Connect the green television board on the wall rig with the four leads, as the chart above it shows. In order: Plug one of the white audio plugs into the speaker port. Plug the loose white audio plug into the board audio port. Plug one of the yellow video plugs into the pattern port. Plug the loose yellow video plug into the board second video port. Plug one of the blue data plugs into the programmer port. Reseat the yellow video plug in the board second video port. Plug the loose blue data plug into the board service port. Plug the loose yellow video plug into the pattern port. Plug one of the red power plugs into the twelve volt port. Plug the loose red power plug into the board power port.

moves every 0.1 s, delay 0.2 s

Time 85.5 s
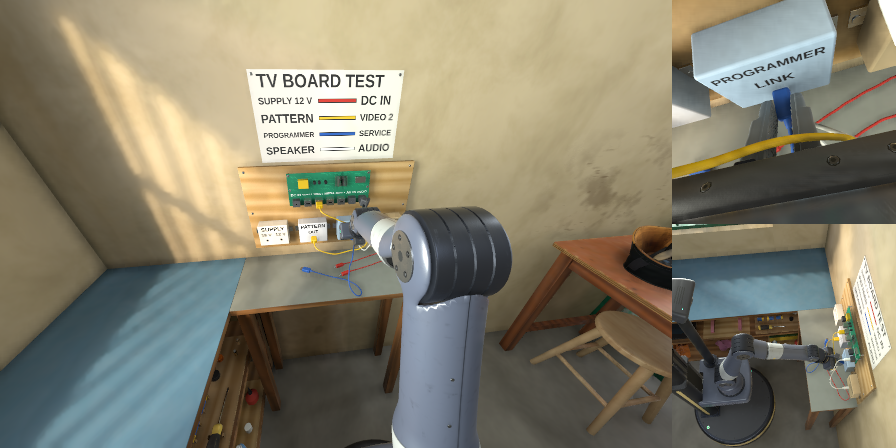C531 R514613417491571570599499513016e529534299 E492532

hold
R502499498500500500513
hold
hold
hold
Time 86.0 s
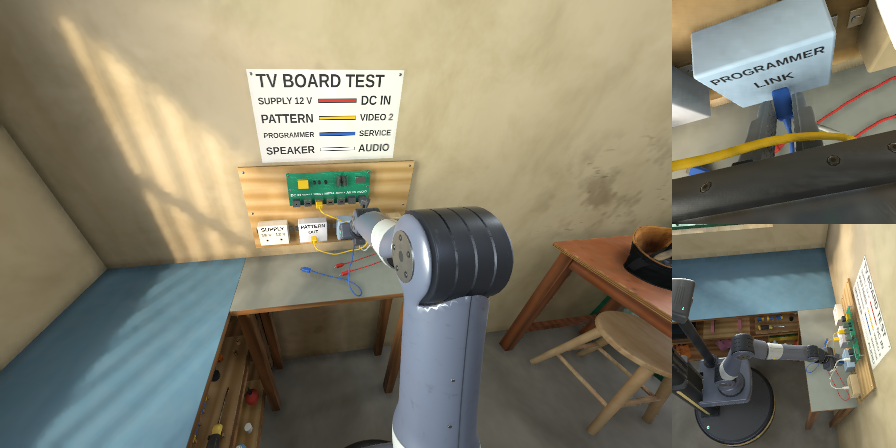C531 R514613416491570570599499513027e529534299 E492532

R500498498
R501495496
R502491490
R503486483
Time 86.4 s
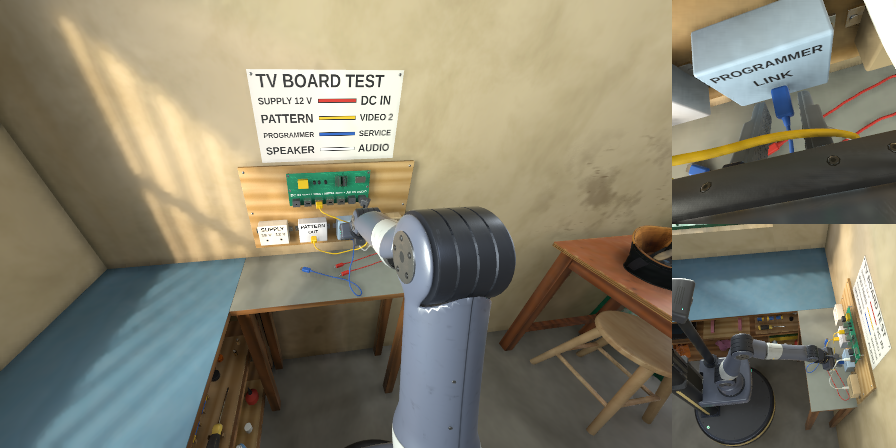C531 R514612416491570570599499513029e529534298 E492532

R503486473500499500517
R504489464500498500500
R504493457500496500500
R504497451501493500500
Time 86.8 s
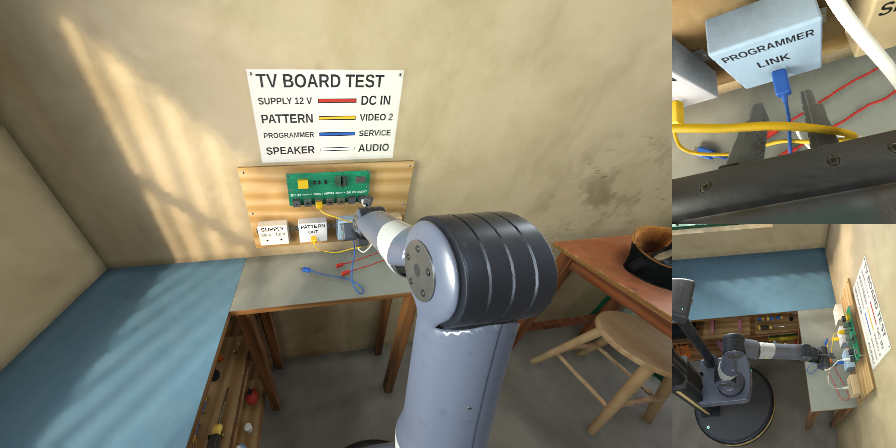C531 R515607405490570571599499515043e530530287 E492532

R503501449501491500500
R502502448501489499500
R496507454500489499500
R486513465500490500500
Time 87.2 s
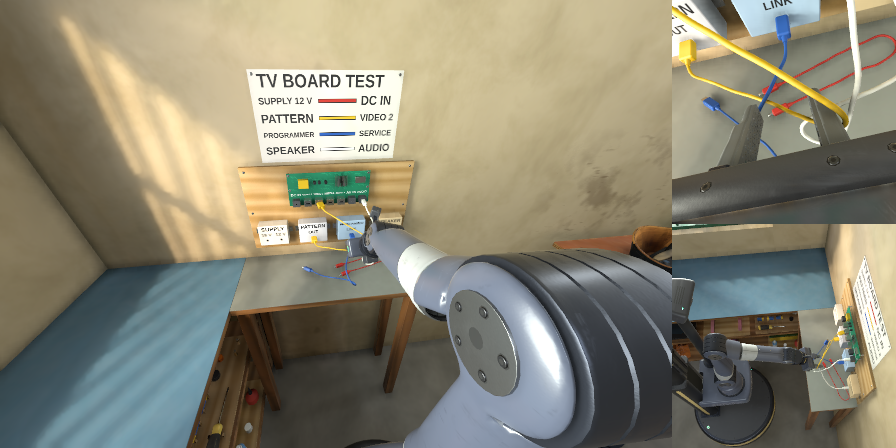C531 R516606384482569570596498527045e533527267 E492532

R472519477500489500500
R462524487500489499500
R457528493500489499500
R456527494501490500500
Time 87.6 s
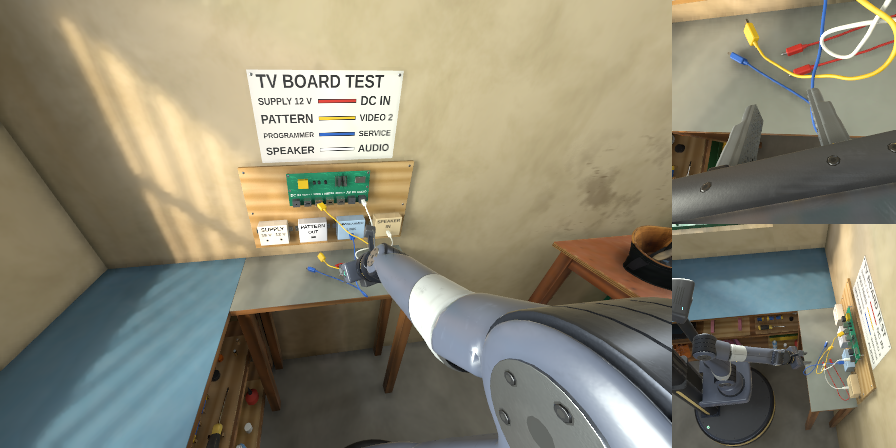C531 R505614373471569567591497542046e533527263 E492532

R459525498501490500500
R466520504501490500500
R473514516501490500500
R481508530501490500500
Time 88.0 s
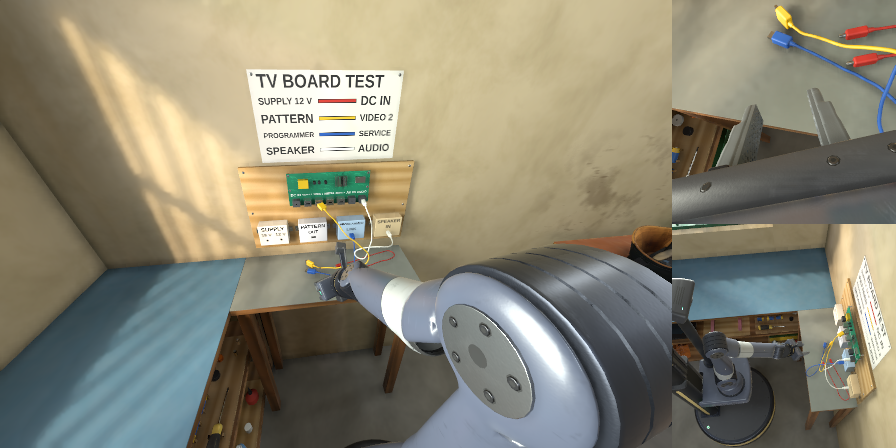C531 R488625372462568562583495555046e530528275 E492532

R486504540501490500500
R489502546501490500500
R492501540501492500500
R496500527500495500500
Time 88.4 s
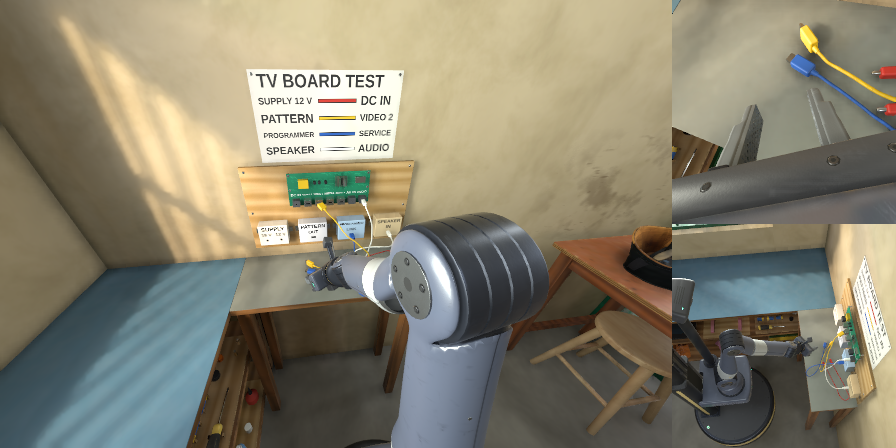C531 R480628388454568557574494567046e525532293 E492532

R498499514500497500500
R499499506
R500499501
R501498499501500500500
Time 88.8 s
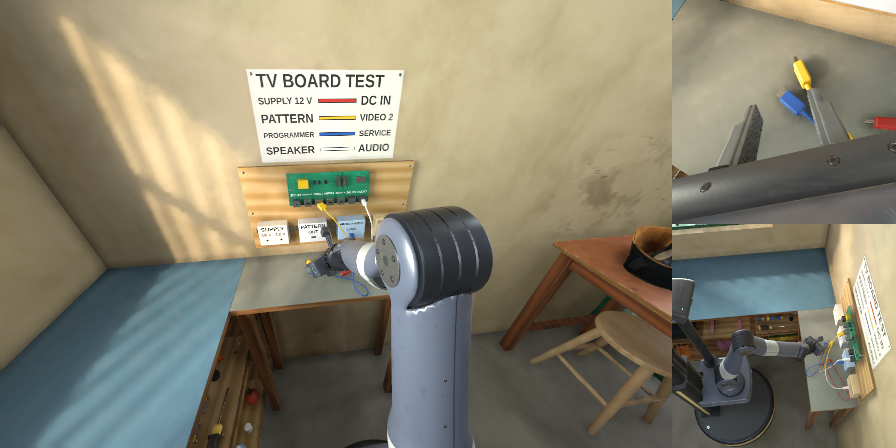C531 R479628396451568554570494571046e524535300 E492532

R501499499
hold
hold
hold
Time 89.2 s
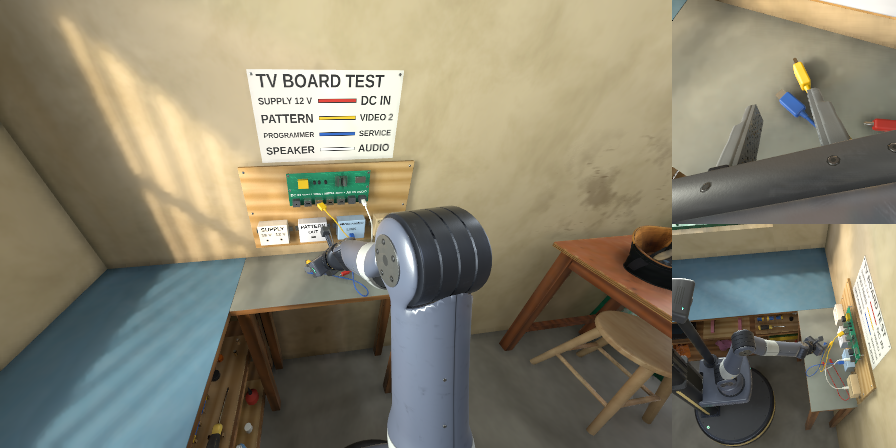C531 R479628396451568555570494571046e524535300 E492532

R501496495500501500492
R501493489
R501488480500502501500
R501483474499504501500
R503476473499505501500
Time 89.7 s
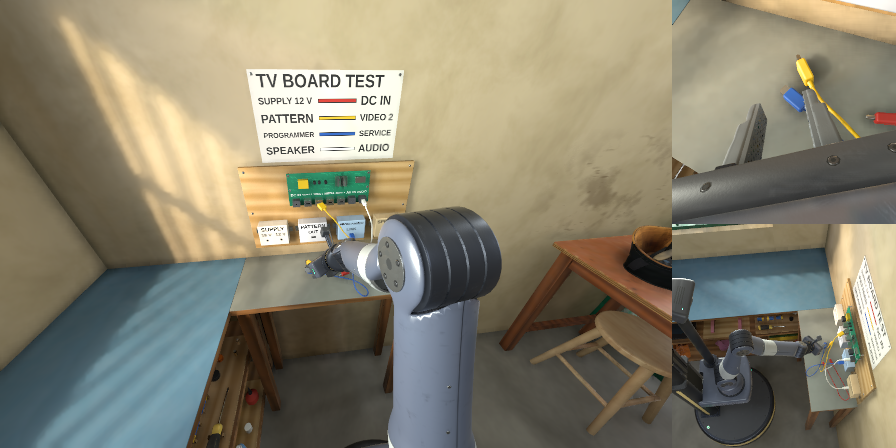C531 R479626391451567556572494570038e525533294 E492532

R504470477500506501500
R506464485500506501500
R507459493499505501500
R508457498499505501500
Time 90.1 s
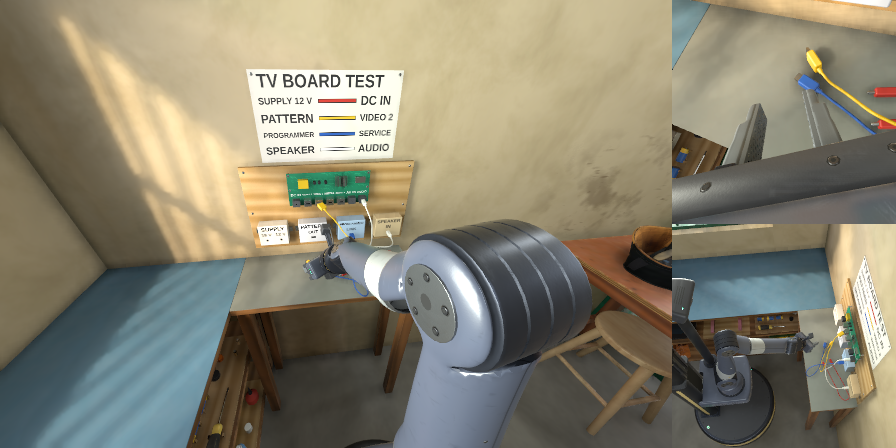C531 R481613382455567559577495563038e529528279 E492532

R508456500499506501500
R508455500499506501500
R509458502500506501500
R510463509500506501500
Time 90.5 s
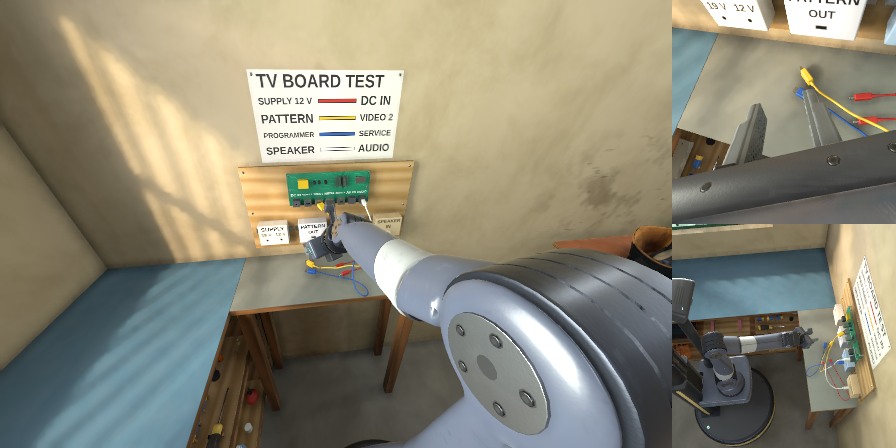C531 R484594382460567562582497557038e532527269 E492532

R510467517499505501500
R511474526499505501500
R513479533500506501500
R512482534500506501500
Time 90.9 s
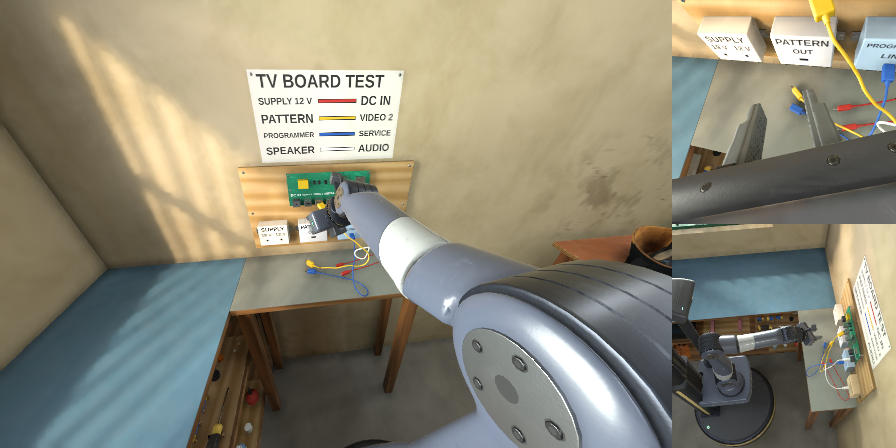C531 R488580389464567564587499550038e532527270 E492532

R511485531500504501500
R508489523500503501500
R505493515
R503496506501501500500
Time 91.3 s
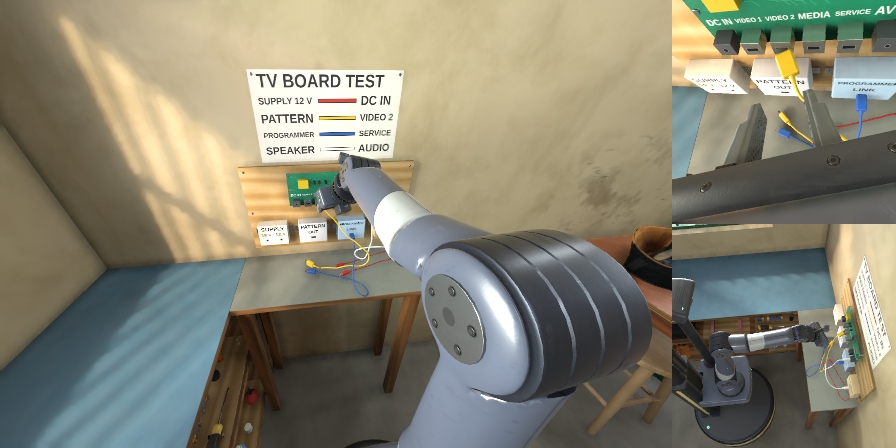C531 R493574402467568566590500544038e530529280 E492532

hold
hold
hold
hold
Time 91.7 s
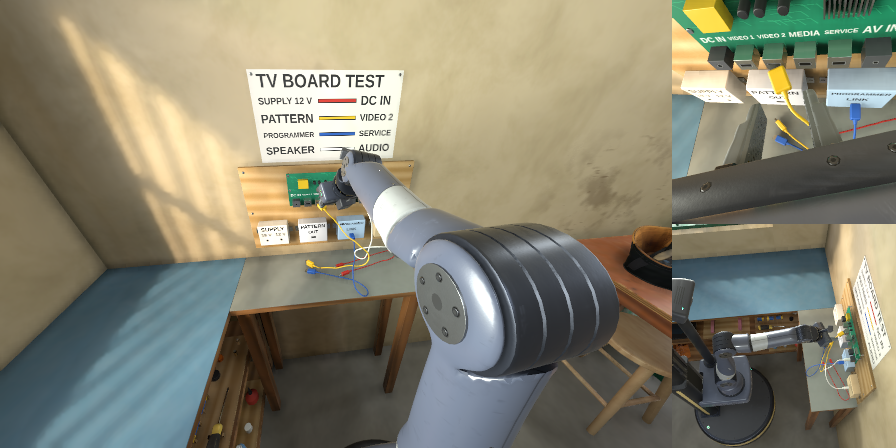C531 R493573403468567567590500543038e530529281 E492532

hold
R500500500
hold
R500500500
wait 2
R499501502501500500495
R497502506502500501500
R494505510503499501500
R492507513504498501500
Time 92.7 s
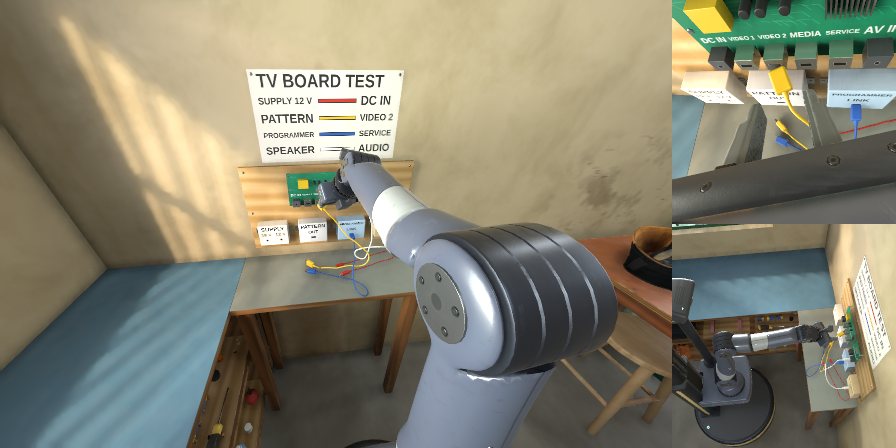C531 R492573404468566568590500543033e529529282 E492532

R492509513504498501500
R494509512503499501500
R495508509
R496508507
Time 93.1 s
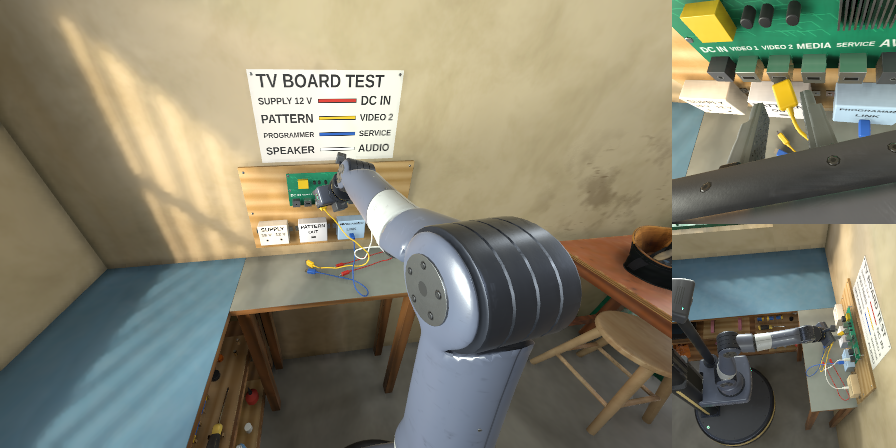C531 R489577410465562570589499545033e528530287 E492532

R498505504
R499503503
hold
hold
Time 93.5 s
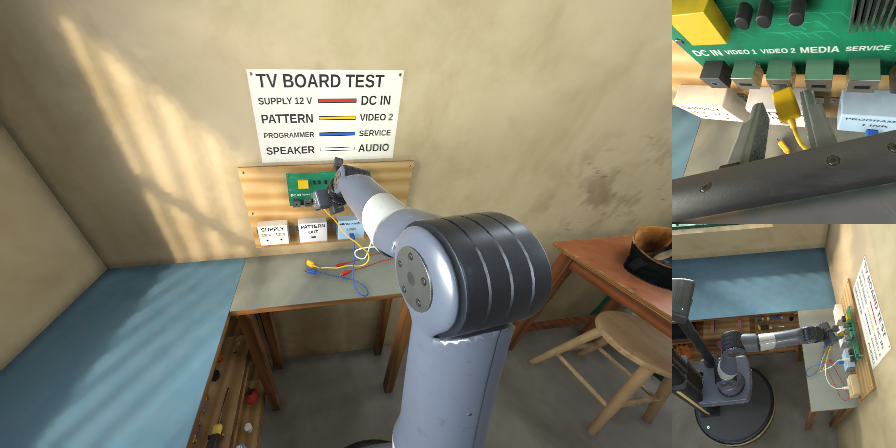C531 R488580413465562570589499545033e527531290 E492532

R501499499501500500467
hold
hold
hold
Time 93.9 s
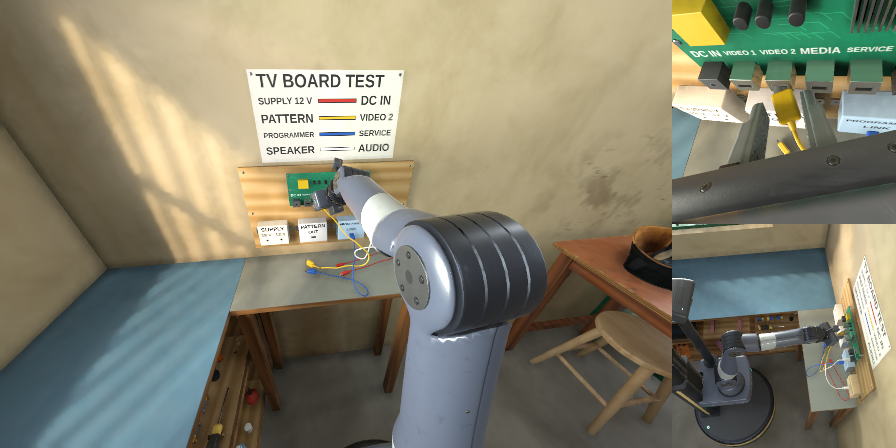C531 R487580413465561571589498545025e527531290 E492532

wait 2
R501499498
R502500496
R502500494498503500500
R502500494496507500500
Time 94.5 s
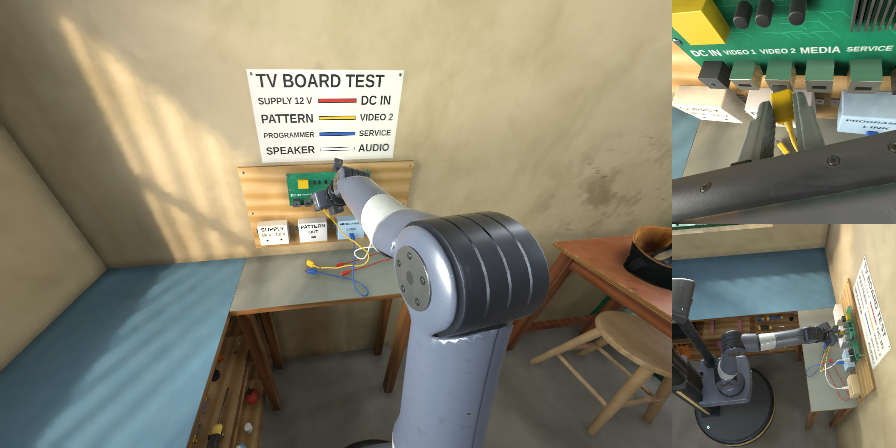C531 R488580412465561571589498545020e527531289 E492532

R499498495495511499500
R498498495494514499500
R497498495493515499500
R498497496493515499500
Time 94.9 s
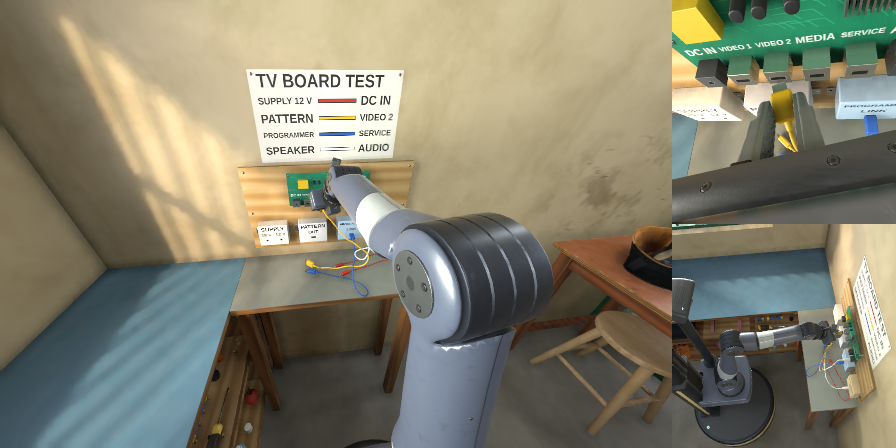C531 R487580410477567571595500531020e526531288 E492532

R499497497495512499500
R499498498497509499500
hold
hold
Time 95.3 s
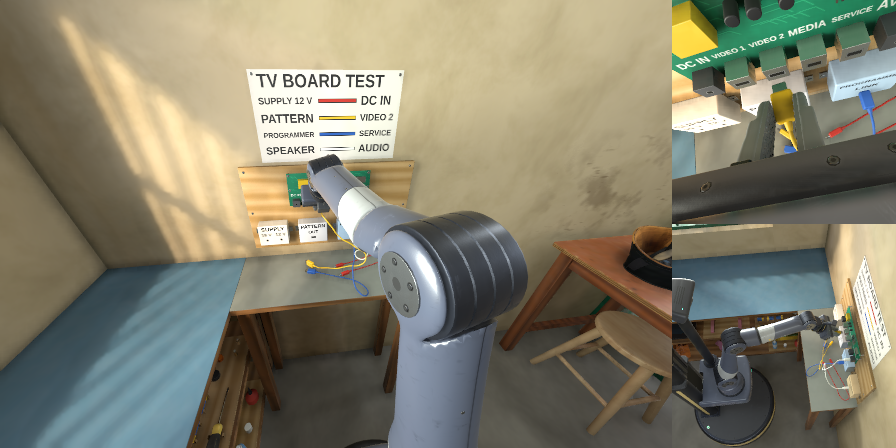C531 R486579409490572568599500514020e523531290 E492532

hold
hold
R501499499499500501500
R500499500
R500499503499500500500
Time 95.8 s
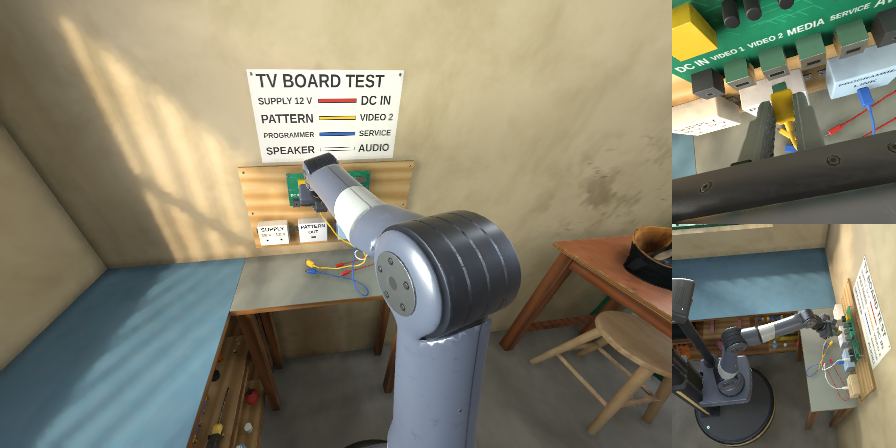C531 R486579409491573568599501513020e523532290 E492532

R500500505499500500500
R500499506
R500499507
R500499508
